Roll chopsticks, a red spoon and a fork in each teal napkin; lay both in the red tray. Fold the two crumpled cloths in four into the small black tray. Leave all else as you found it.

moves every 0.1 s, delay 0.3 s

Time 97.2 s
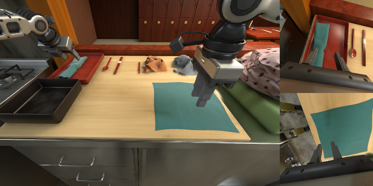C540 R539558308500600500505500600030e603504275 L423559387502580560600501495054e396514286 E500540

hold
L500500500500500499500
hold
L501500501500500500496
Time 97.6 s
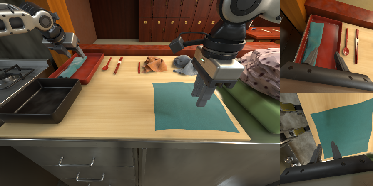C540 R539558308500600500505500600030e603504275 L426558386502580560600501495054e397513286 E500540

L506501502e506496504
L514503505500500500496
L525505509
L533508513500500500496
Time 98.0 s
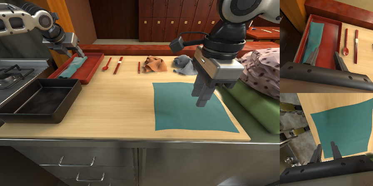C540 R539558308500600500505500600030e603504275 L427558387503580560600500495050e398512287 E500540

L537509516
L537510517500500500496
L531512518e532506518
L524514519500501500496
